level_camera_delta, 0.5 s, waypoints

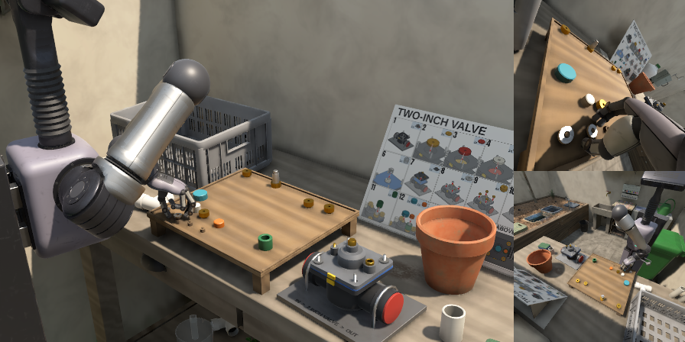R -217 694 1272, 4 100 0, 100 -4 -2, 30, tips 13 18 105, 20 60 105, 5 60 105, -8 34 56. Base. Camera 768, -2 42 91, 100 4 0

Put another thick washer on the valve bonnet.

R500502500500501500490t500505500i500494500m500496500r500500501 B500500500
